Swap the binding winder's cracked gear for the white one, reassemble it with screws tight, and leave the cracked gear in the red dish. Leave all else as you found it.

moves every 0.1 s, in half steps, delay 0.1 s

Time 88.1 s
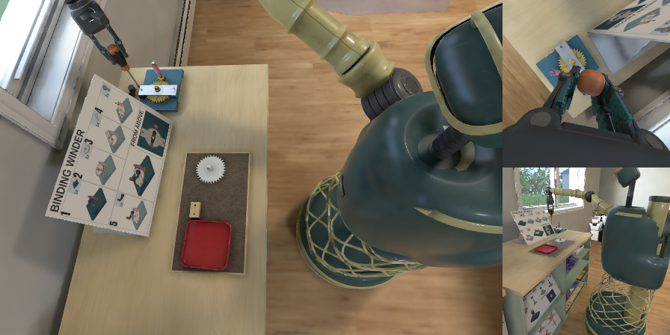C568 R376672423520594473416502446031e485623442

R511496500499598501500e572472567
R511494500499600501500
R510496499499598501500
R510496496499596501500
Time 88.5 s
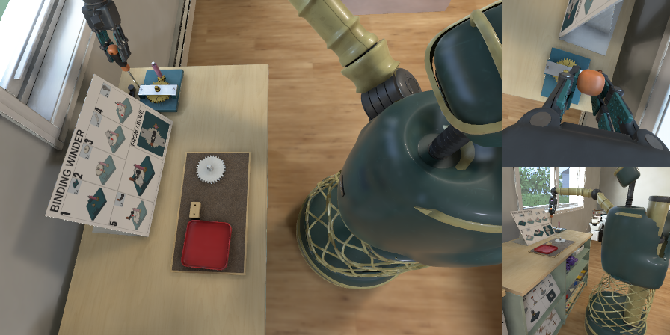C568 R378672423497594467401502514031e500616455

R510496496499594501500
R507496496500592500500e546440491
R506496495500592500500
R503498492500592500500
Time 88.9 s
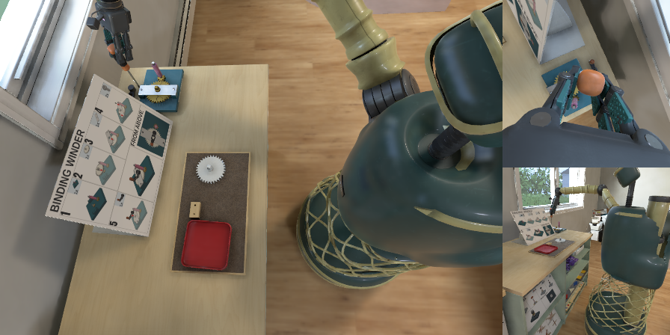C568 R380672423475594477435502576031e512604457

R505496490500592500500
R505496490500592500500e500418402
R500498492500594500500e488424383
R498498491501596499500
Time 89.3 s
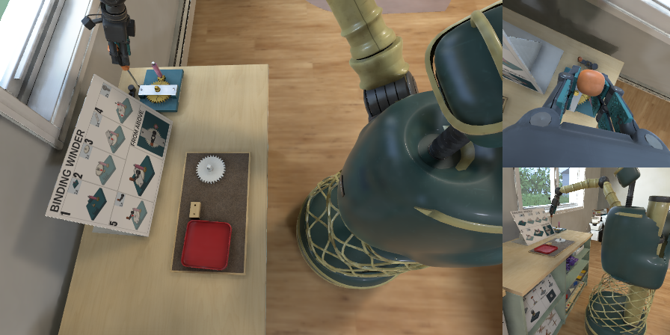C568 R380672421466594498500502600031e516587441

R496498490501600499500
R496498490501604499500e452468351
R493498493500606500500e442494360
R492500494500610500500e433516369
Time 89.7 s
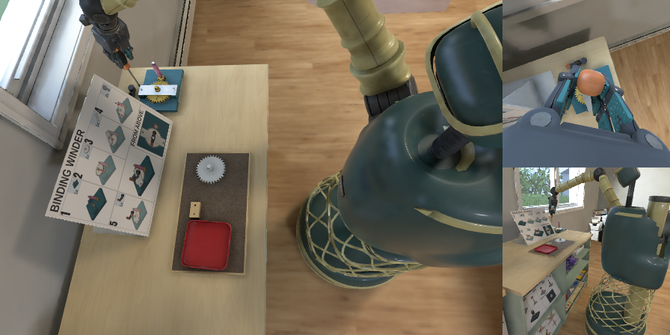C568 R380672420474594522569502572031e508575410

R490500493501610499500e428534387
R490500495500610497500e423550411
R490500498499612499500e422564436
R490502501500612500500e427574462
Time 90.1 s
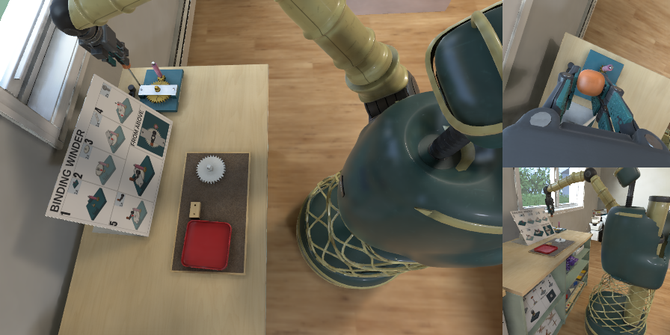C568 R378671420499594534600502497031e493581387

R493502501501598499500e437570482
R496502501499580499500
R497500503500558500500
R500500503500536500500
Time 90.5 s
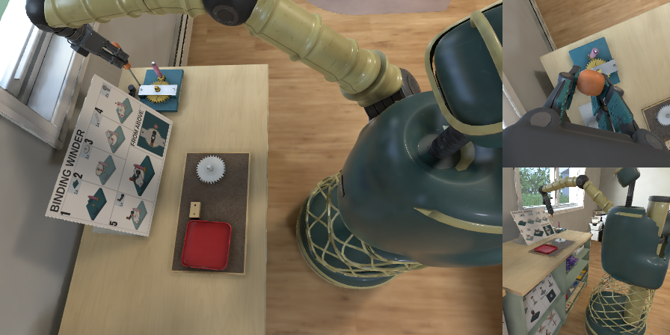C568 R376672420522594525571502430031e480595382

R500500500500518500500
R501498501500506500500
hold
hold
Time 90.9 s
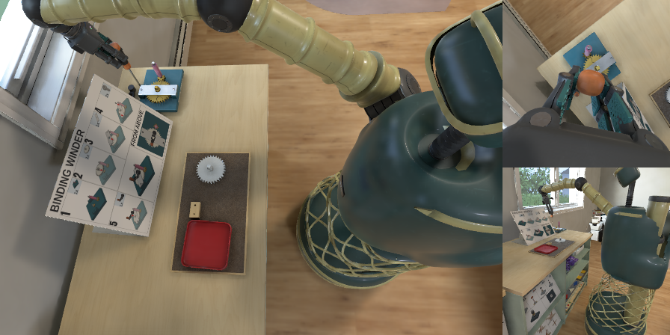C568 R376672421526594521558502418031e478599382

R500500497
R496504493
R492508488
R493508493
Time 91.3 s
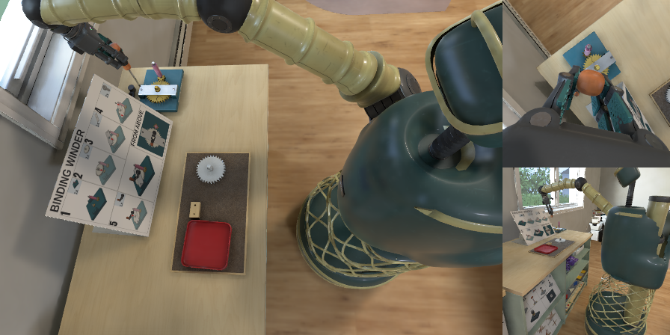C568 R376672420526594521558502418031e477599382

R499508499
R504508502
R504508502
R501508499
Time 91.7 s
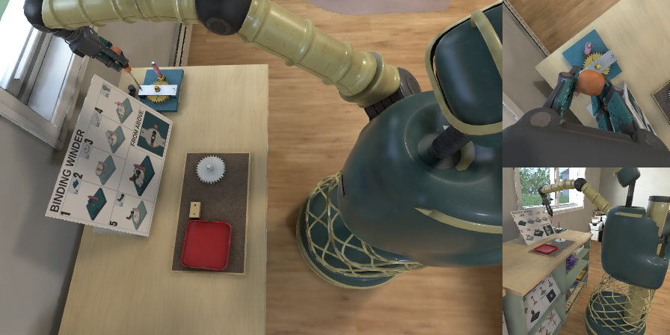C568 R376675420526594521558502418031e477600382

R500510497500496500500
R500508497500474497500
R502510496499448499500
R507510496500422500500e544446500
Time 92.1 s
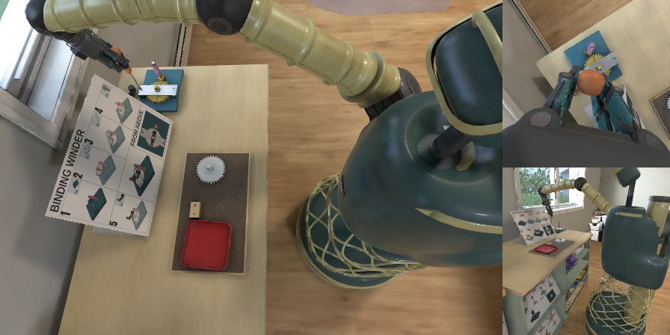C568 R375675419524594525569502427031e477599381

R509510495499400499500e560432515
R510510496497392497500e565430532
R512510495497390497500e567436552
R513510499499390496500e569448578
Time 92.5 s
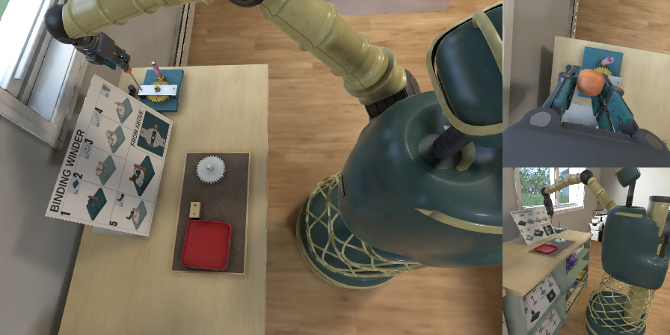C568 R377675418500594535600503493031e489585383

R511510503499390496500e565462606
R510510507499390496500e561480628
R510510507499394496500e555502645
R507510510499396496500
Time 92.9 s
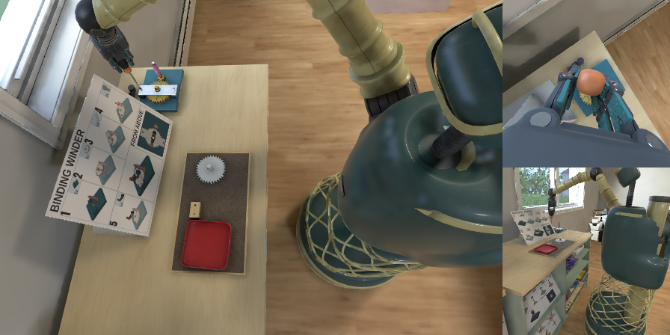C568 R380675419474593525572502569031e504575402

R504510510497398494500
R504508513497402494500
R501508513497406497500e518584644
R498508513497406497500e506596628
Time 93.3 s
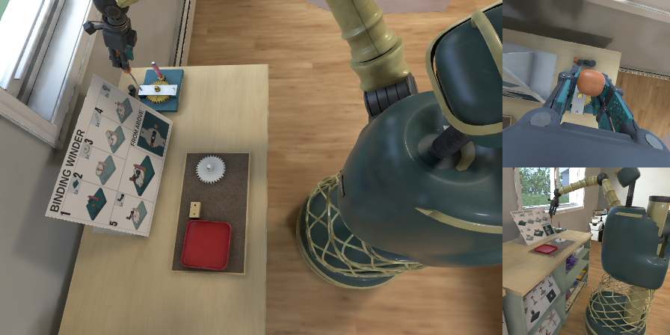C568 R380675420465594501505501600031e514583434

R495508513499406499500e493596602
R495508510500408500500e483590573
R494508508500408500500e471582548
R491508505500408500500e458574525
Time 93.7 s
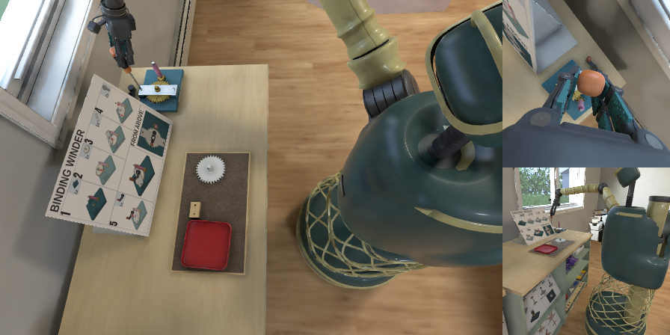C568 R380675423474594478439502580031e513602456

R490508504501408501500e450564505
R490506501501406501500e441556486
R489506500501404501500e435548470
R489506497501402501500e430542456
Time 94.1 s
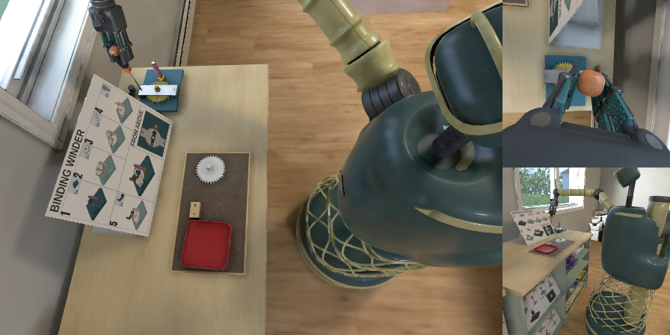C568 R378675424495594466402502521031e503616457

R489506494501400501500e426538443
R489506491503400503500e430530436
R491506490503402503500e437526435
R495494491501434501500
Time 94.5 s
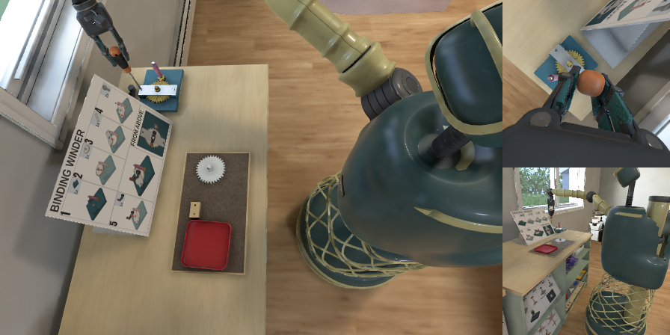C568 R376675423520594472415502448031e486624445

R499480496
R506476500498516504500
R510484502500550503500
R511494500499576501500
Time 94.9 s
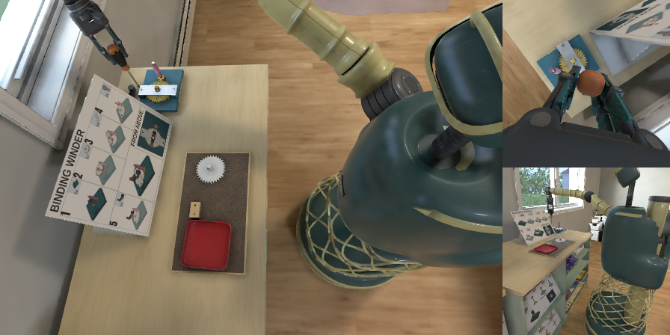C568 R376672423521594474419502441031e483625440

R511498503497592500500e567476566
R511496503497598500500e570472564
R508496500499600501500e571464554
R510496499499598501500
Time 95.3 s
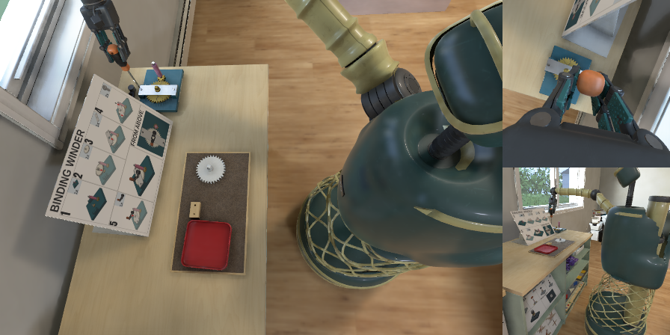C568 R377672423503594466400502497031e496619453

R511498498500594500500
R509498498500592500500
R506498495500592500500e546440491
R506496495500590500500
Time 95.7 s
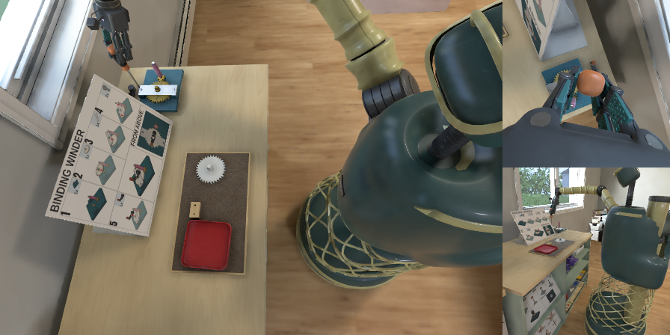C568 R379672423477594475429502571031e510608458

R505496493500590500500
R503496492500592500500
R503496492500592500500e502418405
R500496492501594499500e488424386
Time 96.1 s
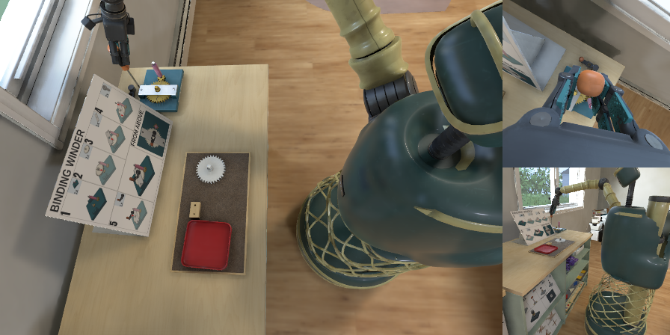C568 R380672422466594495491502600031e515592447

R500498492501596499500
R498498491500600500500
R496498490500604500500e452468351
R492498491501606499500e441492356
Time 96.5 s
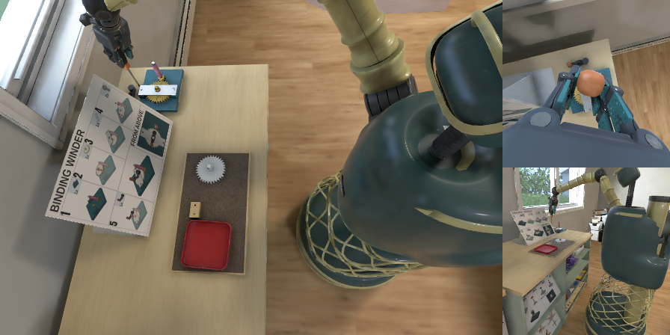C568 R380672421472594519561503579031e511577420

R490500493501608499500e432512367
R492500494501610499500e428532387
R492500497501612499500e426550411
R492502500500612500500e423562435
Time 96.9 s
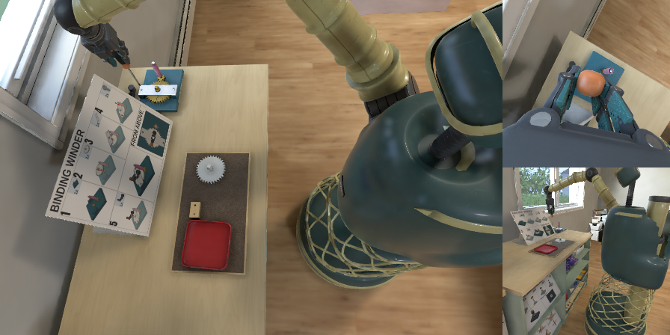C568 R378671420496594533600502508031e498579392

R490502501500610500500
R493500501499598499500
R496502501499580499500
R499502501500558500500
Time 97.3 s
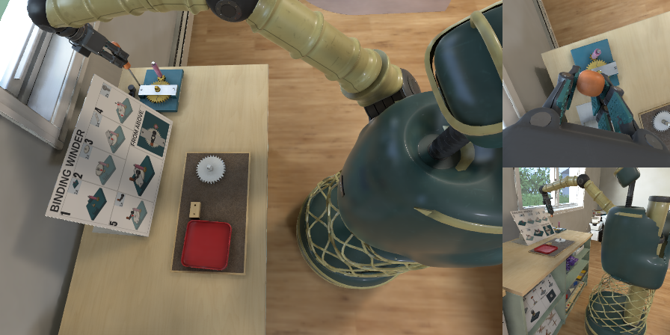C568 R377671420520594526576502435031e483592382

R499500501500536500500
R500498500500518500500e490514509
R501500501500508500500
hold
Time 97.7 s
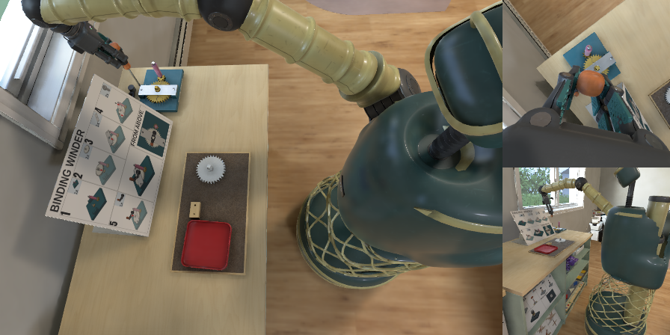C568 R376672421526594521558502418031e478599383

hold
hold
R496502493
R492506488
R495508491
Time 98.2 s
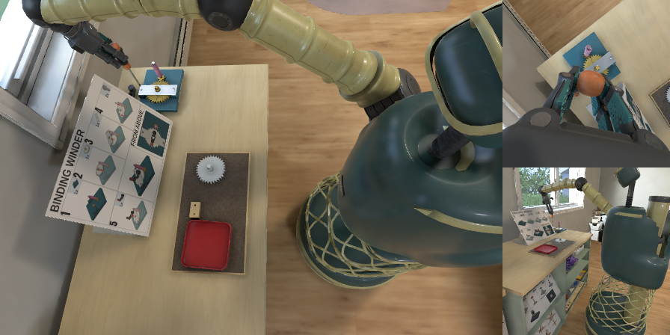C568 R376672420526594521557502418031e478599383

R500508500
R503508503
R503508500
R500510497
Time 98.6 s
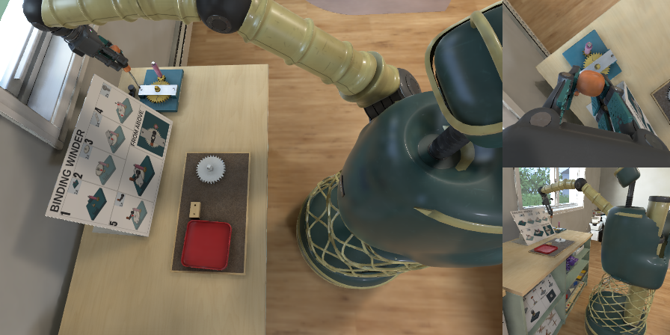C568 R375674420526594521557502418031e477600383

R500510497500494500500
R502508496500474500500
R502508496499448499500
R506510495499420499500e541448503
